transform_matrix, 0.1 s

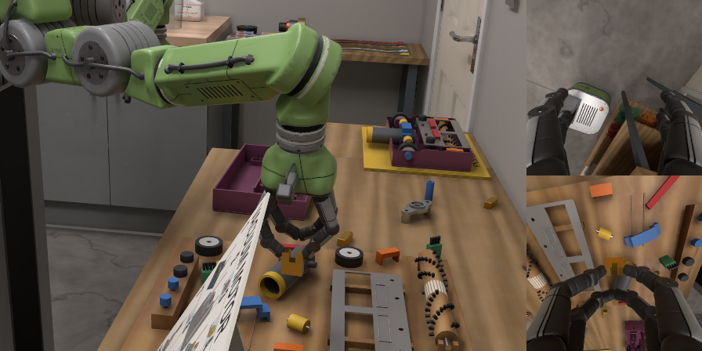R 500 -396 112, 2 19 -98, -99 13 1, 21, tips 18 -17 146, 18 19 146, -18 5 141, -18 -5 141. L 91 527 58, 0 1 -100, 92 39 0, 126, tips 18 74 147, 18 -74 147, -18 -74 147, -18 74 147. Base. Camera 518 -1261 524, -7 93 -35, 99 9 4
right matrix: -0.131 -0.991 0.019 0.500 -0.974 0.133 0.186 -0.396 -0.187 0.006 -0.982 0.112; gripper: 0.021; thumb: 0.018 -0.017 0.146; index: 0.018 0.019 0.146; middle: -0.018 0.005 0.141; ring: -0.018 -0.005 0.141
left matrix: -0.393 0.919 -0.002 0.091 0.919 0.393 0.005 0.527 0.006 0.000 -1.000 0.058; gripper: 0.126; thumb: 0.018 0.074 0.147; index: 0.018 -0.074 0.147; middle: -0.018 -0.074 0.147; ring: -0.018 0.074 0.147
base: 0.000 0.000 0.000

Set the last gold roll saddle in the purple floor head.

right matrix: -0.126 -0.992 0.007 0.489 -0.969 0.125 0.212 -0.327 -0.211 0.020 -0.977 0.112; gripper: 0.006; thumb: 0.018 0.017 0.126; index: 0.018 -0.028 0.115; middle: -0.018 -0.026 0.119; ring: -0.018 0.026 0.119
left matrix: -0.393 0.919 -0.002 0.090 0.919 0.393 0.004 0.528 0.004 0.000 -1.000 0.058
